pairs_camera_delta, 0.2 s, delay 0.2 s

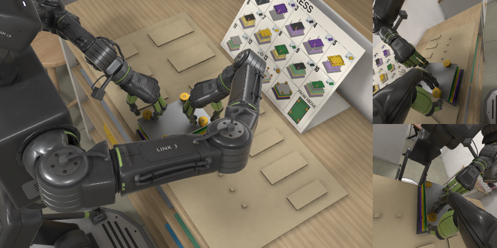R 47 -14 1356, 0 58 81, -100 2 -2, 35, tips 15 22 125, 23 72 125, 6 71 125, -10 40 66, -21 39 60. L -110 -30 1371, 1 58 81, -98 -15 12, 34, tips 16 -22 124, 24 -71 125, 6 -72 126, -10 -40 66, -21 -39 59. Base. Camera 1191, 0 -58 -81

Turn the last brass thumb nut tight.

R: position x=+0 y=+2 z=+2 rotation rx=-0.1 ry=-2.5 rz=-4.4 grip=-1 thumb thumb_x=+0 thumb_y=+0 thumb_z=+0 index index_x=+1 index_y=+0 index_z=+0 middle middle_x=+0 middle_y=+0 middle_z=+0 ring ring_x=+0 ring_y=+0 ring_z=-1 little little_x=+0 little_y=+0 little_z=+0 | L: position x=+0 y=+2 z=+3 rotation rx=+0.0 ry=-1.3 rz=-2.1 grip=-1 thumb thumb_x=+0 thumb_y=+0 thumb_z=+0 index index_x=+0 index_y=+0 index_z=+0 middle middle_x=+0 middle_y=+0 middle_z=+0 ring ring_x=+0 ring_y=+0 ring_z=-1 little little_x=+0 little_y=+0 little_z=-1 | base forward=+0 left=+0 turn_left=+0.0
